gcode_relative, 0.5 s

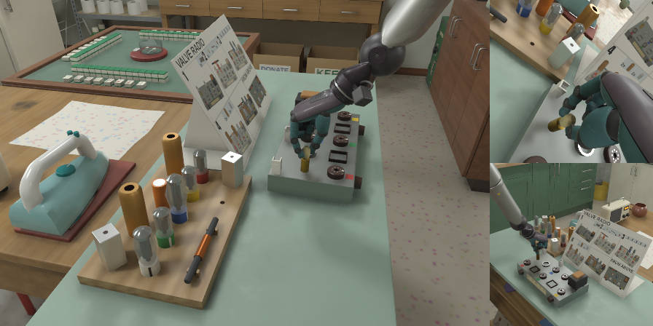R 518 -171 101, 0 0 -100, 100 -1 0, 0, tips 6 39 124, 25 57 125, 7 45 70, -10 41 63, -21 41 56. Base. Camera 476 513 525, 21 -80 -56, -97 -24 -1

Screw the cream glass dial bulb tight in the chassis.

G91 G1 X0.0 Y0.0 Z0.0 A0.0 B0.0 C0.0 S0.1
M100 (thumb) 3.9 1.8 -2.5
M100 (index) -4.2 0.5 -0.4
